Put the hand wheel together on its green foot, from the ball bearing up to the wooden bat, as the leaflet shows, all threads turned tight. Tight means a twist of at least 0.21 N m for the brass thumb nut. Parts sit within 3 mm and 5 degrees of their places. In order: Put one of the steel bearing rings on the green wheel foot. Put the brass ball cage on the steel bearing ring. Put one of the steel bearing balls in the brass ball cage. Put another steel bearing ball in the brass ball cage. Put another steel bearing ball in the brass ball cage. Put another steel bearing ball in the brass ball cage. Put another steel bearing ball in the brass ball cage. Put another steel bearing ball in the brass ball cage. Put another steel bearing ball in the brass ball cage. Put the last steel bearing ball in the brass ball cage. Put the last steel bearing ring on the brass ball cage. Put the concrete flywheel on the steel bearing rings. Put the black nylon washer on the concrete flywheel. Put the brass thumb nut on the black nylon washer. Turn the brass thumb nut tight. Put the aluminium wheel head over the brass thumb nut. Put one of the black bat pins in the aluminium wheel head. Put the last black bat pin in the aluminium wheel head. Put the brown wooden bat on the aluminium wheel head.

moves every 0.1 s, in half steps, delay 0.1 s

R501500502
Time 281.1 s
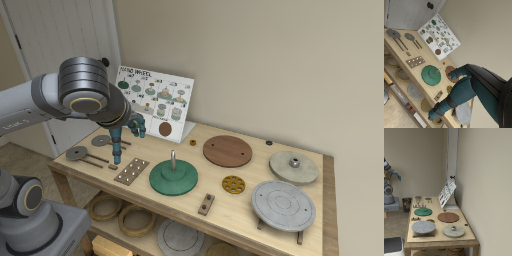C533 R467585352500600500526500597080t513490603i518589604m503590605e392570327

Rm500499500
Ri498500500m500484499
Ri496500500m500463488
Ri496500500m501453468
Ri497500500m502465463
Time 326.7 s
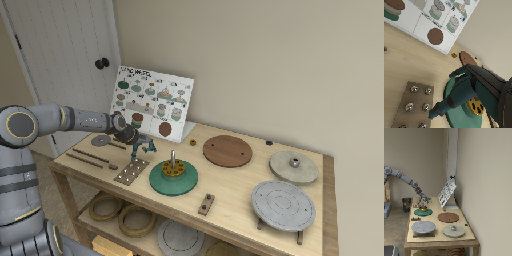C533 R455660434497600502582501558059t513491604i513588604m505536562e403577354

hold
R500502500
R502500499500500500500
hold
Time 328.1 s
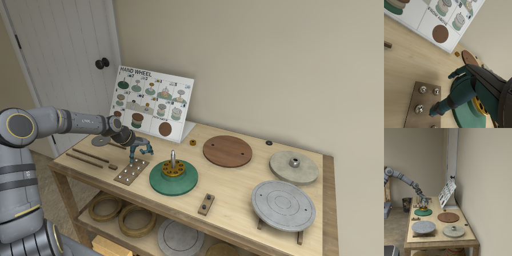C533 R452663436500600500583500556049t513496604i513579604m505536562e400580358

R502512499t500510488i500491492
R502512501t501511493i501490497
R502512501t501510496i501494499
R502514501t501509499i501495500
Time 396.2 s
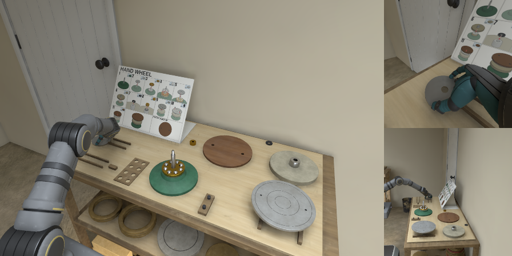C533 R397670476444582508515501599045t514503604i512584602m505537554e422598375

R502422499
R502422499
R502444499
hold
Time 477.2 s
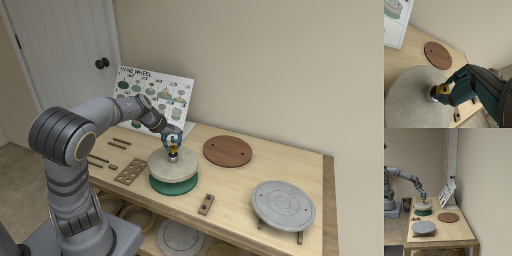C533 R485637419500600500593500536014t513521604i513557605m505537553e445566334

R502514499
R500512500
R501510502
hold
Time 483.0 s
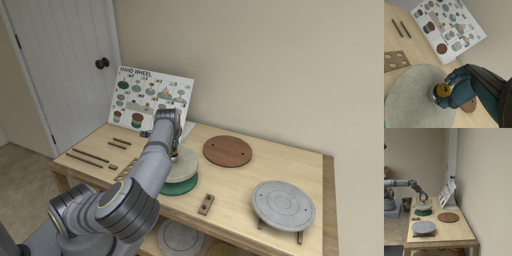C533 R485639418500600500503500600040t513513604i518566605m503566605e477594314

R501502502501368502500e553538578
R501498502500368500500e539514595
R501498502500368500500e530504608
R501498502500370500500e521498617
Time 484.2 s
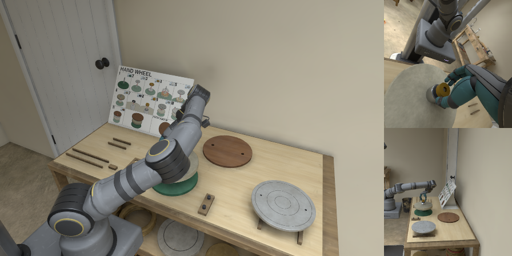C533 R485640418500600500410500457040t513513604i518566605m503566605e488600357

hold
R501498502500502500500t500503500i500497500m500498500
R500500500500504500500t500505500i500495500m500495500
R500500500500508500500i500495500
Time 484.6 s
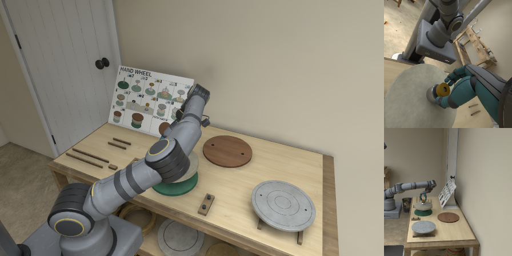C533 R485640418500600500410500456037t513515604i518564605m504565605e488600358

R500500500500514500500t500504500i500495500m500495500
R500498500500528500500t500504500i500495500m500495500
R500498500500544500500t500499500i500495500m500495500
R500500500500572500500i500497500m500495500
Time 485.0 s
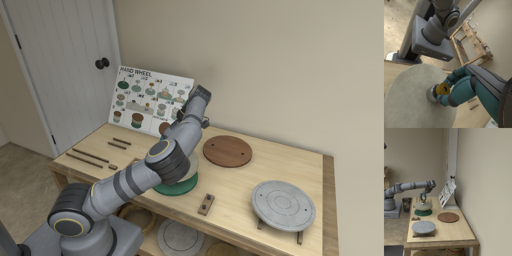C533 R485640419500600500406500467027t512518605i518558605m504558605e488599356

R501500502500596500500i500501500m500495500
R501500502502616499500i500501500m500495500
R501498502502626499500t500503500i500497500m500500499e460444395
R501498502502632499500t501510499i500493499m500499499
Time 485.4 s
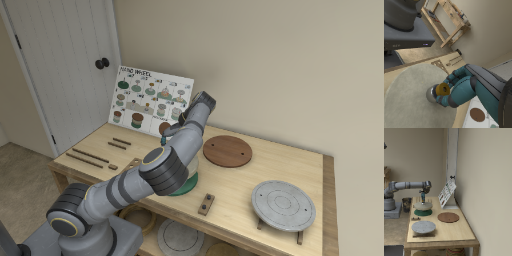C533 R485640419501600500403501524027t512516604i518558606m503554606e487595344

R501500502501634502500t502516497i500489497m500496498
R501500502502634501500t502517496i500490497m500494498
R501500502502632499500t503518495i499489496m500493498
R501498502502632499500t504517496i499489497
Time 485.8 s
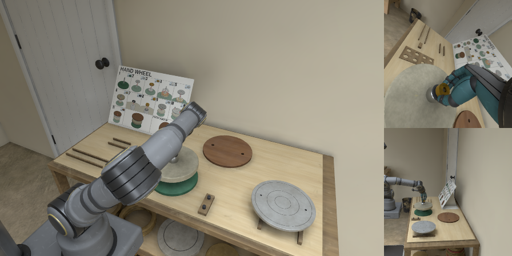C533 R485640419501600500450501587022t510519604i518555605m503553605e474583328

R501498502502632499500
R501500502502628499500t505517496m501495498
R501502502500622500500
R501504502501614502500
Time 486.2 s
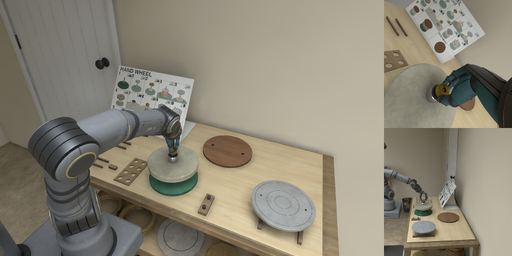C533 R486639419501600500526500596022t510519604i518555606m503553605e448568327

R501504502501610502500
R501502502500610500500
R501502502499616498500t506517495m500495498
R501502502499626498500
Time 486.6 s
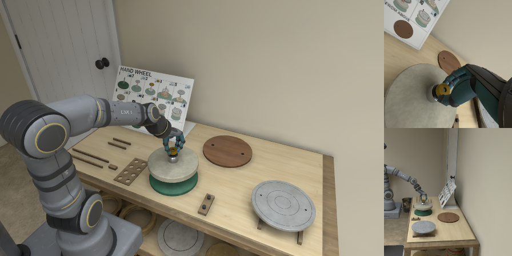C533 R486640419499600499581501559022t510519604i518555606m504553605e432564336

R501500502501632498500
R501500502501634496500
R501500502499632496500
R499500502499632498500
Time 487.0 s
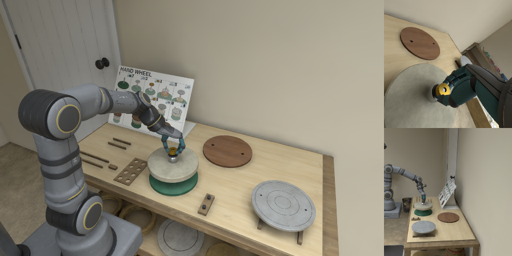C533 R486640418500600500599500484022t511519604i518555606m503553605e433564349

R499500502500632500500t507518496
R499500504500628500500
R501500504498616499500
R501500504498596499500
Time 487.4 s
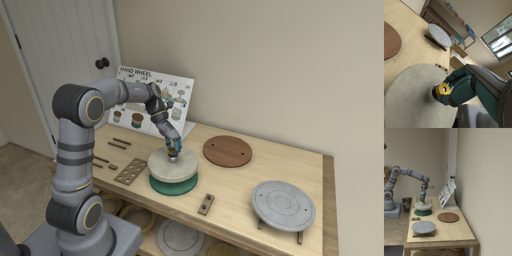C533 R485640418500600501558500419022t512520604i518555606m503553605e439568367

R503500503500560500500
R503500503t506516496i499487496
hold
hold
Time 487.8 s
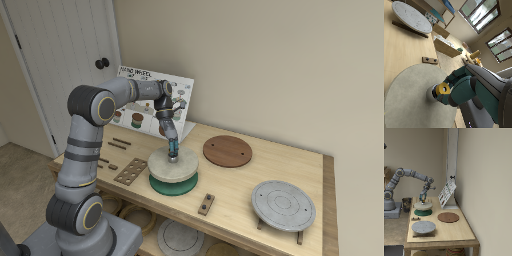C533 R485640418500600500528500404022t512520604i518556606m503553605e442572375

Rt505515496i499488496
R501498504500496500500t502507499i499495499m500498500
R501498504500474500500t500499500i500501500m500501500
R503498503500444500500t500499500
R503498503500410500500t500498500i500501500m500501500
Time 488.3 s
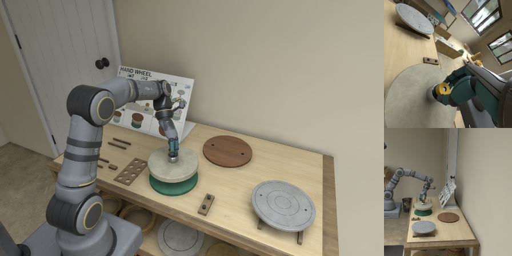C533 R485640418500600500535500406024t512519605i518558606m503555605e442572374

R502498501500386500500t500498500i500501500m500502500
R501498502500374500500t500496500i500503500m500504500
R501498502500370500500t501493500i500509499m501510500
R500498500499370498500t501496500m501510499
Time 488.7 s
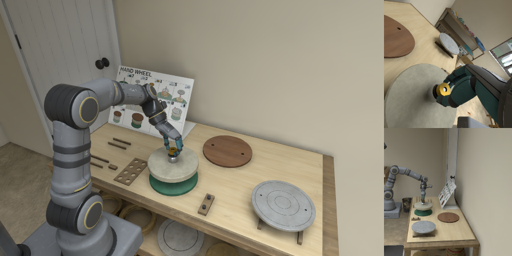C533 R485640419500600500586500449031t512516605i518560606m503558605e437567363

R500500500499370498500i500504500m500506500
R500500500500370500500m500501500
R500500500498372501500i500499500
R502498499500378500500e503504426
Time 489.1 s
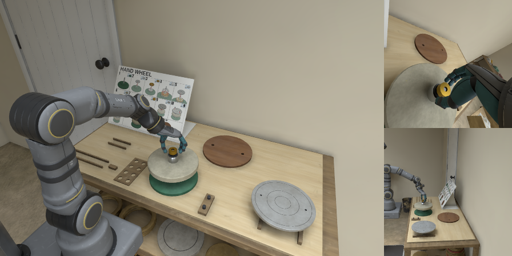C533 R485640419500600499597500525040t513513604i518566606m504566605e431564345

R502498501502384499500
R502498501502390501500e554512444
R504498501501392502500
R504498501501390502500
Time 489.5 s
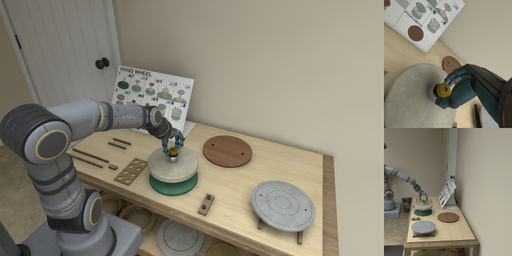C533 R485640418501600500557500582040t513513604i518565605m504565605e434565333

R504498501500382500500e632544454
R502500501500374500500
R502504499498370501500
R500506500498370501500
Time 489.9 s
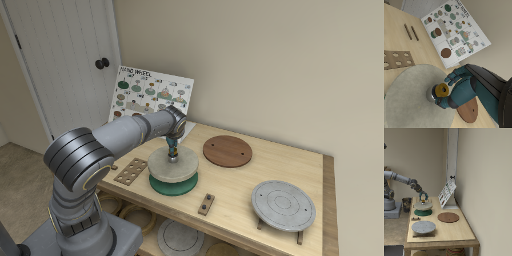C533 R485639418501600500489500599040t513513604i518566605m504565605e455571325

R501504502498370501500
R501504502498370501500
R502502501498370501500
R502502501498370501500
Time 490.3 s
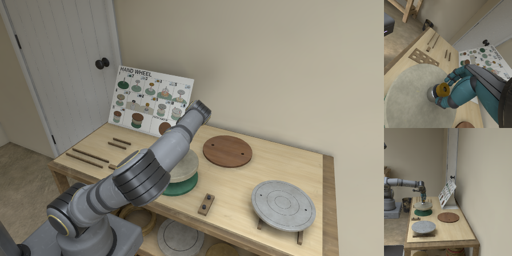C533 R485640418500600500421500562040t513513604i518566605m504565605e478586330

R501498502498370501500e538548612
R501498502499374498500
R498496501499386498500
R500496500499406498500
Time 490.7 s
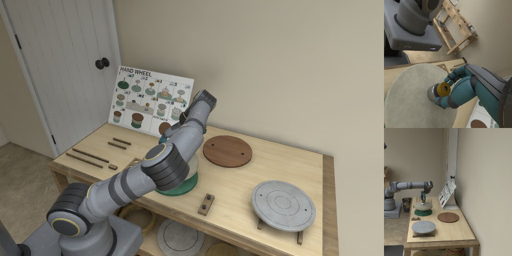C533 R485640419500600500401500488040t513513604i518566605m504565605e487596348

R500496500498442499500
hold
hold
hold
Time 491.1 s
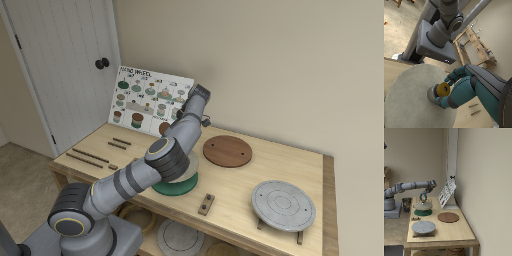C533 R485640418500600499410500456040t513513604i518566605m504565605e487599358

R500498500502502499500t500504500i500496500m500496500
R500498500502504499500t500505500i500495500m500495500
R500500500500508500500t500505500i500495500m500495500
R501500502500514500500t500504500i500495500m500495500
R501500502500528500500t500504500i500495500m500495500
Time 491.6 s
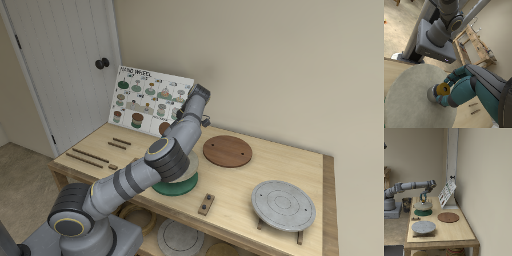C533 R485640418501600500409501458031t513517605i518561605m504561605e487599357

R500498500500544500500t500504500i500495500m500495500
R500498500500572500500t500502500i500499500m500495500
R500500500500596500500t501503499i499496499m500499499
R502500499502616499500t501510498i499493498m500498499e476456401
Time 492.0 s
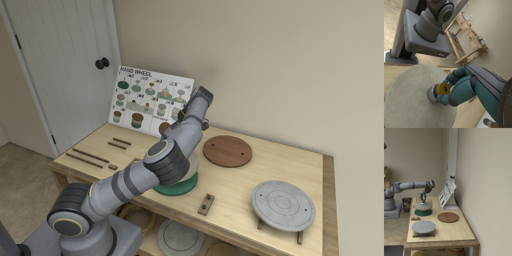C533 R485640419501600500402501481026t512519605i518558606m504556606e487598352

R502500499502626499500t502516496i499489497m500496498
R500498500502632499500t502517495m500495498
R500498500502634501500i499488497m500494498
R498498501502634501500
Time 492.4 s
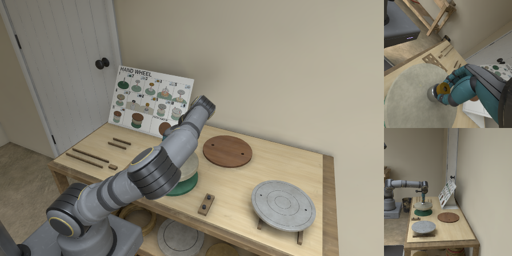C533 R485640418501600499414501551023t512521604i518557605m503556605e481589335

R498498501502632499500t502516496
R498496501502632499500
R501496502502632499500
R501498502502628499500
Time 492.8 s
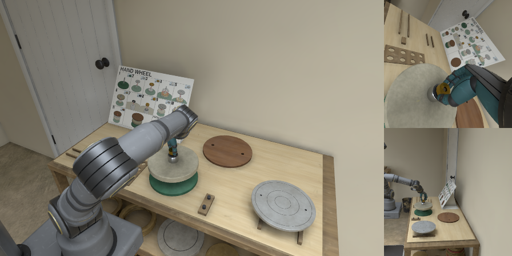C533 R485640418501600500478501598023t512520604i517557606m503556605e461574325

R501500502500620500500
R500502500500614500500
R500502500501610502500
R500502500500610500500
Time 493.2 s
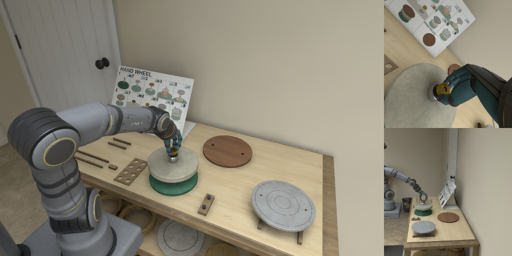C533 R485640418501600499550500586023t512521604i517557606m503556605e436565332

R501500502500616500500
R501500502499626498500
R502498501501632496500
R502498501501634496500
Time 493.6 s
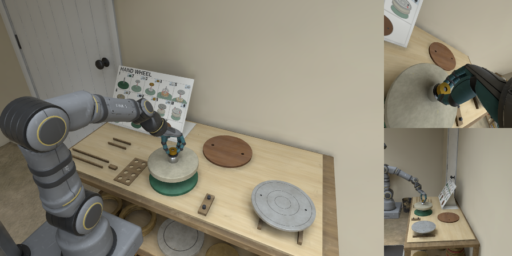C533 R485640419499600500594501534023t512521604i517557606m503556605e430564342

R502498501499634498500
R501498502499632498500
R500500500498632499500
R500498500498628499500
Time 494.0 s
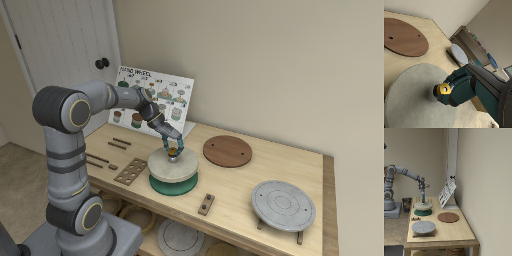C533 R485640419500600501590500455023t512521604i517557606m503556605e436565358

R500498500498618501500
R500498500500596500500
R500498500500558500500
hold
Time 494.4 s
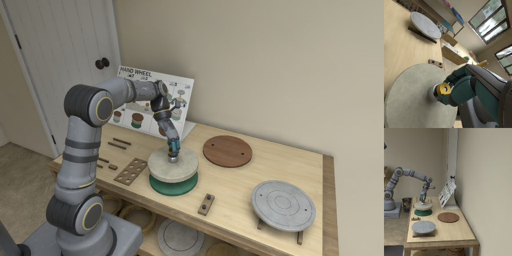C533 R485640419500600500538500408023t512521604i517557606m503556605e442571373

R500498500498506501500
Rt504517495
hold
Rt502511498i500492498m500497499
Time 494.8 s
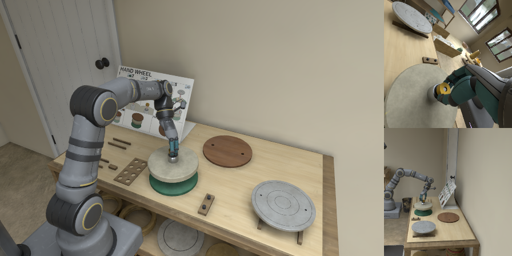C533 R485640419501600500528500404023t512521604i517557606m503556605e443573375

Rt500502500i500498500m500499500
R500498500502492499500t499499500i500501500m500501500
R500498500502470499500t499499500i500501500m500502500
R500500500500440500500t499498500i500502500m500502500
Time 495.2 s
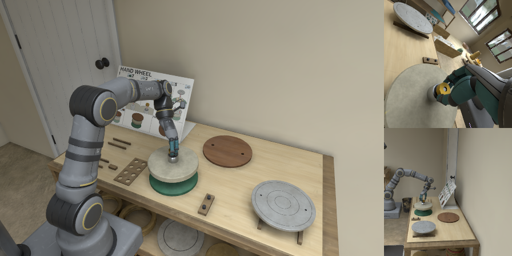C533 R485640419501600500530500405026t512519605i518559606m503557605e443573375

R502500499500408500500t500498500i500502500m500503500
R502498499500384500500t500494500i500507500m500506500
R500498500500374500500m500506500
R500498500500370500500i500504499
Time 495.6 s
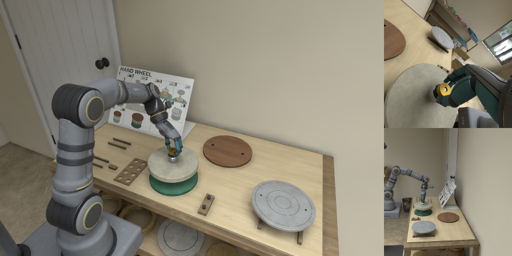C533 R485640419500600501576500435035t512515605i518564606m503562605e439568366

R500500500500370500500t501499500
R502498499500370500500
R500500500500370500500
R500500500500374500500
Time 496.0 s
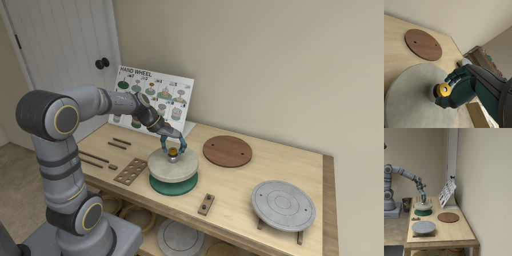C533 R485640419500600500600500510039t513513605i518566605m503565605e432564348

R502498499500382500500e505504432
R502496501502390499500
R502498501502394499500e553510448
R504498501502396499500
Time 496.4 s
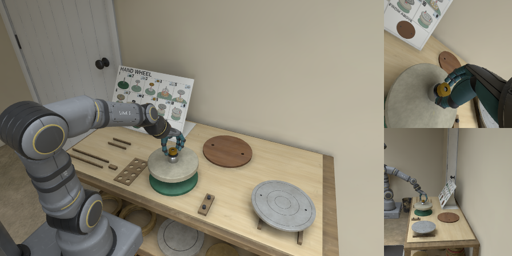C533 R485640418500600500569500573039t513513605i518566605m503565605e431564336

R504498501500392500500
R504498501500384500500e622538461
R502500501500376500500
R502504501498370501500
